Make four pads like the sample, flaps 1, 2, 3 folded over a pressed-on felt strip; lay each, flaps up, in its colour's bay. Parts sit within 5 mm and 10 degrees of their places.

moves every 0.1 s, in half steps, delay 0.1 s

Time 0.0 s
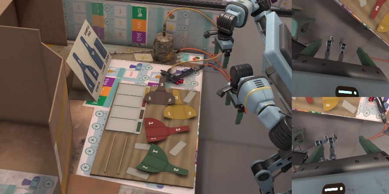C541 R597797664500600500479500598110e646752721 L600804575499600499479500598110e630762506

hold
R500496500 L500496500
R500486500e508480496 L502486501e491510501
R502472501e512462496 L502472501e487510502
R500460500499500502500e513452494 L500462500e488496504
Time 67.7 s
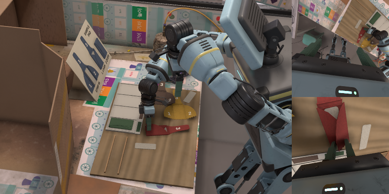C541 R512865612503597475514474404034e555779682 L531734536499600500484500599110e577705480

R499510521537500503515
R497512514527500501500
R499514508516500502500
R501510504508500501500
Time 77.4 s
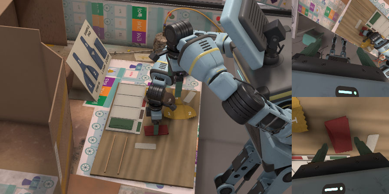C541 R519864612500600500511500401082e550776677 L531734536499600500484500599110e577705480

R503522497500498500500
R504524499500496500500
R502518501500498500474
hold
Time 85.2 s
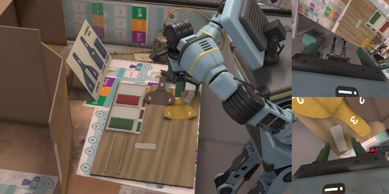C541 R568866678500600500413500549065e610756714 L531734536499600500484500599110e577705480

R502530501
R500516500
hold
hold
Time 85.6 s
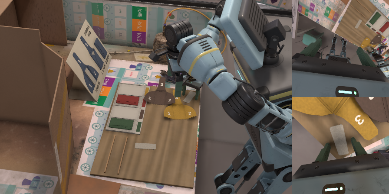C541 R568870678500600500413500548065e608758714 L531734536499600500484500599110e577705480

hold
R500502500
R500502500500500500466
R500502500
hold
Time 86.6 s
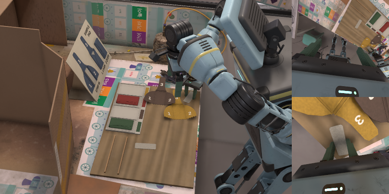C541 R568870678500600500413500548035e608758714 L531734536500600500484500599110e577705480

R498454499500504500500
R492454499500526500500
R485466499500552500500
R477478498501564498500
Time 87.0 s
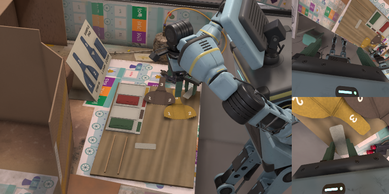C541 R566861678500600500424500565035e613754715 L531734536499600500484500599110e577705480

R468486499501568498500
R462490499500570500500
R462494499500572500500
R460494498500570500500
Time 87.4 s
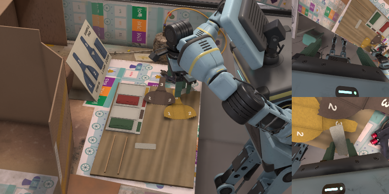C541 R560858678500600500461500592035e610755714 L531734536500600500484500599110e577705480

R458496498498570499500
R458496498498570499500
R458498498500570500500
R458498499500570500500
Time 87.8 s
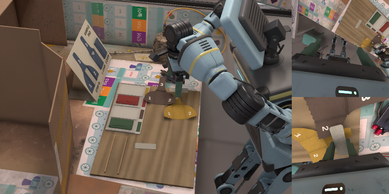C541 R550857677500600500520500598035e604759714 L531734536499600500484500599110e577705480

R458500498500570500500
R458502498501570498500
R458502499501570498500
R458502499500570500500
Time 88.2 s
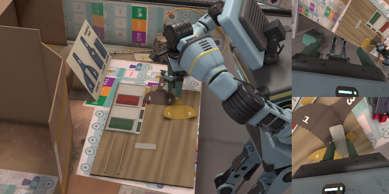C541 R541858677500600500567500575035e597762712 L531734536499600500484500599110e577705480

R460502498500570500500
R464504500500570500500
R464508500500570500500
R467510498500570500500e470508489
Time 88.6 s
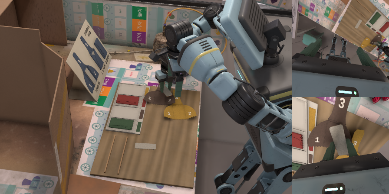C541 R532858676500600500595500531035e591765710 L531734536499600500484500599110e577705480

R473512499500568500500e472504490
R481514499500554500500
R494522500500534500500
R497514501500518500500
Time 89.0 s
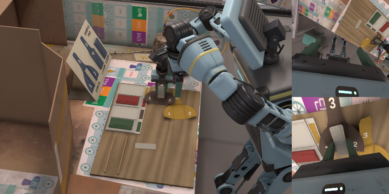C541 R528862676500600500600500491035e586766708 L531734536500600500484500599110e577705480

hold
hold
hold
R498514493
R496528488
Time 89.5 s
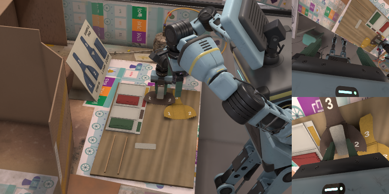C541 R528862676500600500599500488035e586766708 L531734536499600500484500599110e577705480

R495532490
R498524495
R501512498
hold
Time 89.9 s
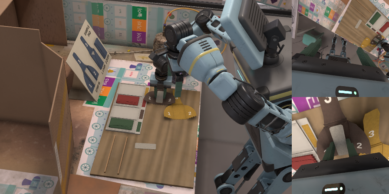C541 R527869674500600500599500489035e583769706 L531734536500600500484500599110e577705480

hold
hold
R500500500500498500510
R500500500500498500504
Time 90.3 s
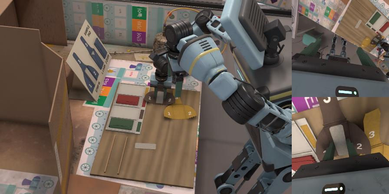C541 R527869674500600500599500489035e583769706 L531734536499600500484500599110e577705480

R500498500
R500490500
R498482499
R500486500
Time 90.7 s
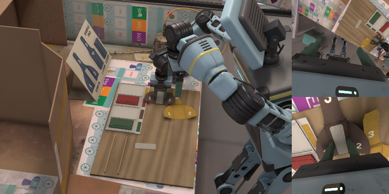C541 R527867674500600500599500489039e583768707 L531734536499600500484500599110e577705480

hold
hold
R500500500500500500479
hold
hold
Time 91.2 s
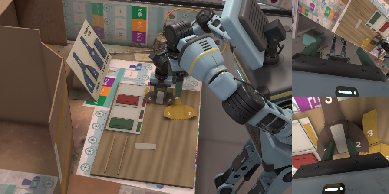C541 R527866674500600500599500489039e584768707 L531734536500600500484500599110e577705480

hold
R500502500
R501508498
R503514499500498500500
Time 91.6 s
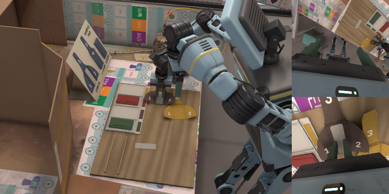C541 R527866674500600500599500489018e584768707 L531734536499600500484500599110e577705480

R503522499
R500526500
R500522500
R500518500
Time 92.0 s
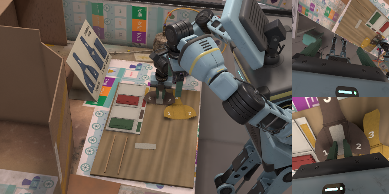C541 R528869674500600500600500490018e583769706 L532734536499600500484500599110e577705480

R500504500
R500488500
R494472493499500504500
R487462489500500506514
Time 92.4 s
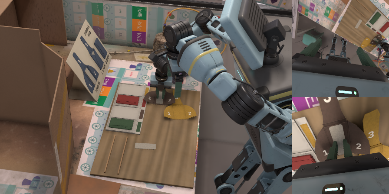C541 R527867674500600500600500490018e584768707 L531734536500600500484500599110e577705480

R480470484502500507500
R476482478500500506540
R472490477500500506500
R472492479502500507540
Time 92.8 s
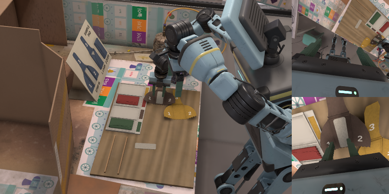C541 R524862670495600500599505490046e584768707 L531734536499600500484500599110e577705480

R475494480502500507540
R479498482500500506536
R489500490501500504500
R497500497
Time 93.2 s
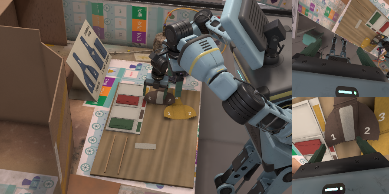C541 R518860666490600501599510490102e580769705 L531734536499600500484500599110e577705480

R500500500
hold
R501504498
R499522491
R498540487500498500500e479510488
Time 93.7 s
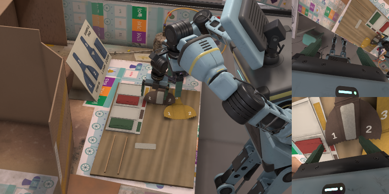C541 R518861665489599501599511490109e580769705 L531734536499600500484500599110e577705480

R502544490
R499534496
R504518501
R506514500500500500491
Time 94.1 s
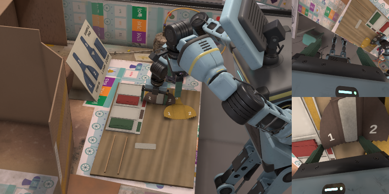C541 R518868663490600501599510491109e576771703 L532734536499600500484500599110e577705480

hold
hold
hold
R504512501501500504500
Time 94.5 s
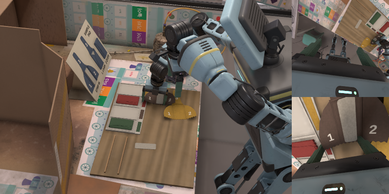C541 R518868663491600501599509491102e576772703 L531734536500600500484500599110e577705480

R506508502500500513500
R508504501501500522500
R510502502503500527497
R510502502503500527495
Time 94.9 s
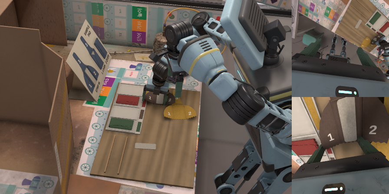C541 R519867663481598502598519491100e580770705 L531734535499600500484500599110e577705480

R513500500502500524500
R513500500502500524495
R515496501502500524500
R513492500503500520495
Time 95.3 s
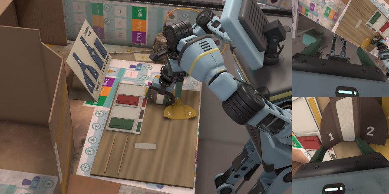C541 R520864663463593503592537492091e586769708 L531734536500600500484500599110e577705480

R501494503501500503500
R486498503497500484491
R485514501496500475500
R494528500497500478492
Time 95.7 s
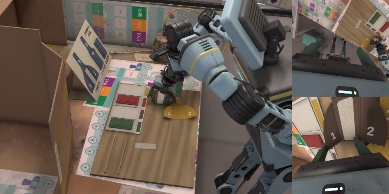C541 R520864663465594503593535491077e584770707 L531734536499600500484500599110e577705480

R507522498500500494500
R521516501501500509483
R528516500502500518500
R523514500503500520480
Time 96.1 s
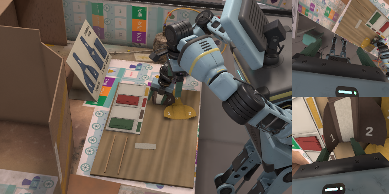C541 R521866663469595503595531491054e584770707 L531734535499600500484500599110e577705480

R523514500502500513500
R510510502500500511500
R508510501499500508500
R511510500501500509500e518514504
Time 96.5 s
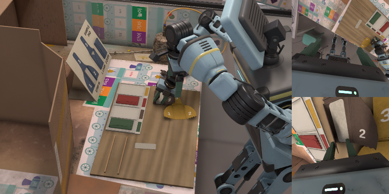C541 R523866663457590504590544492033e588770709 L531734536500600500484500599110e577705480

R510506502501500503493e522520504
R512502502500500483500
R509496503496500469500
R509498499496500464500
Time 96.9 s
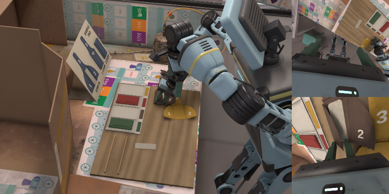C541 R526866663462592504592538492026e590772709 L531734536499600500484500599110e577705480

R514494497497500467510
R510472497497500480500
R508456501497500490500
R522466504499500485500
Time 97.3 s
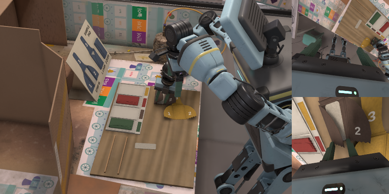C541 R528862663481598501598519491036e589770709 L531734536499600500484500599110e577705480

R532484505498500476540
R536494507497502473540
R532498505498502476540
R518500502498500487540
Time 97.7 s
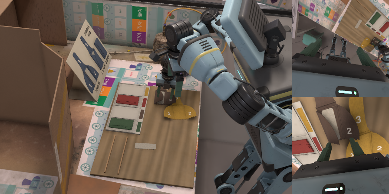C541 R534858664495600500599505491064e590769709 L531734536499600500484500599110e577705480

R506500500499500496527
hold
hold
R504512501499498496500
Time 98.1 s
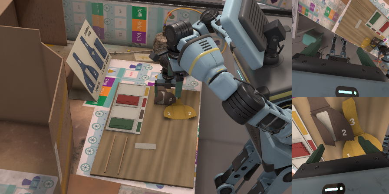C541 R536858664502600500600498491106e589769709 L531734536499600500484500599110e577705480

R509522503499498491500
R508532503501500492500
R504536501
R504528499
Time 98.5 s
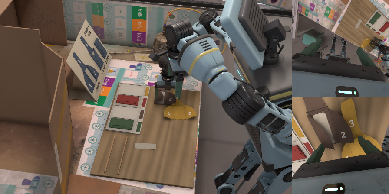C541 R537863664507600500599493491106e587772708 L531734536499600500484500599110e577705480

R506518500
R504516499
R502516501
R496510501
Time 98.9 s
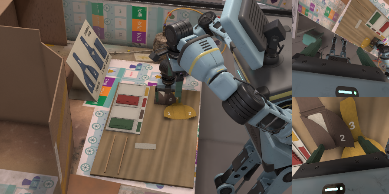C541 R538867664506600500599494491105e587773707 L531734536499600500484500599110e577705480

R491510501498500499484
R491510501
R499508502
hold
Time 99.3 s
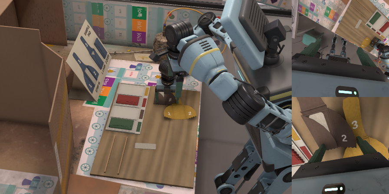C541 R537868664505600499600495491091e587773707 L531734536499600500484500599110e577705480

R502508501500500494500
R499504502500500483500
R497498503498500471496
R494496504498500465500
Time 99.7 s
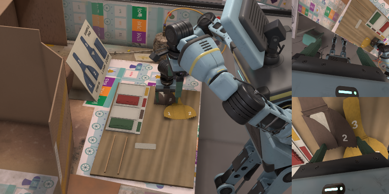C541 R537867664512599499599488491089e584775706 L532734535499600500484500599110e577705480

R492496504499500463492
R490500503496500464500
R490500503496500464494e451522465
R489502502498500465500
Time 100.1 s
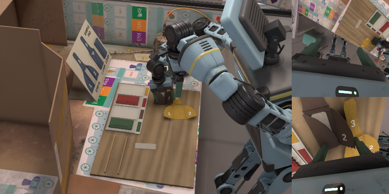C541 R535864665535593497593464492074e575779700 L532734536499600500484500599110e577705480

R487504502497500467493
R489510502
R489514502499500496490
R489518502501500503500
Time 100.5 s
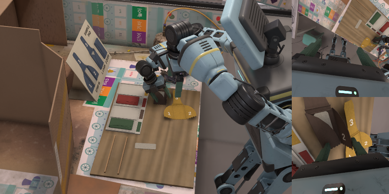C541 R532863665551586495586449493066e569782695 L531734535499600500484500599110e577705480

R486518503502500505484
R489520502501500504500
R493516502501498504490
R493514502
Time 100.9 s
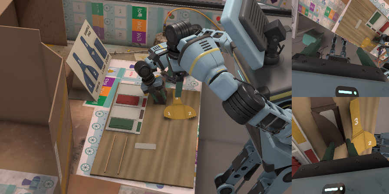C541 R529865665547588496588452492030e568783694 L531734536499600500484500599110e577705480

R493510502501500504495
R493502502500500517500
R493494502502500530504
R487494502503500537500
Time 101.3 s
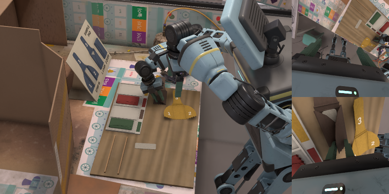C541 R528866665539592497592460493025e572781697 L531734536500600500484500599110e577705480

R478502501503500539515
R477508500503500537500
R478506501504500536513
R486510503502500529500
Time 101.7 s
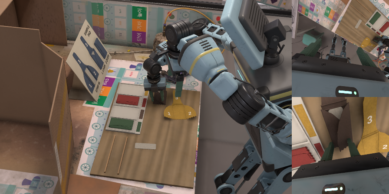C541 R523866665512599499599488492049e578778702 L531734536499600500484500599110e577705480

R493510502502500518500
R499492502
R504472508499500502500
R513464528
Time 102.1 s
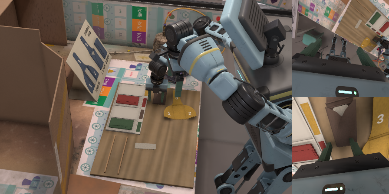C541 R522866666500600500600500492054e581775705 L531734536499600500484500599110e577705480

R528470546
R532482552
R527492548500500500503
R519498537
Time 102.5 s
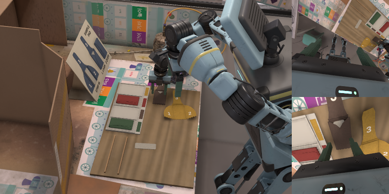C541 R526860674500600500600500492054e588770708 L531734536499600500484500599110e577705480

R514500526
R508502514
hold
hold
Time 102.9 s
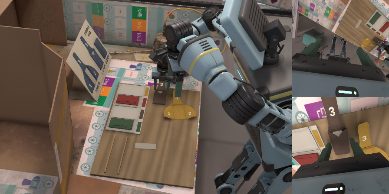C541 R529860680500600500600500492057e591767710 L531734536499600500484500599110e577705480

hold
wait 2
R502496524
R502492552500502500500
R505498580
